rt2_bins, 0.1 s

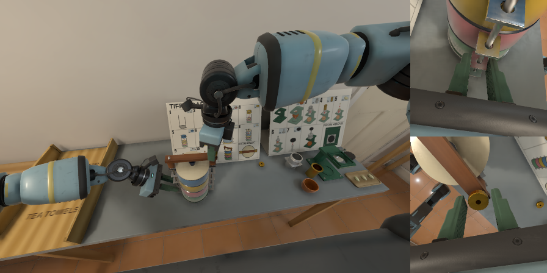R 432 -69 247, 0 0 -100, 90 -43 0, 34. L 438 75 50, -3 -76 -65, -100 3 0, 22. Base. Head -7 45. Camera 179 -10 569, 70 -9 -71, -13 -99 0

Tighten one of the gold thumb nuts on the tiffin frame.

0 128 128 128 128 128 171 176 128 128 128 128 128 128 255 128 128 128 128 128
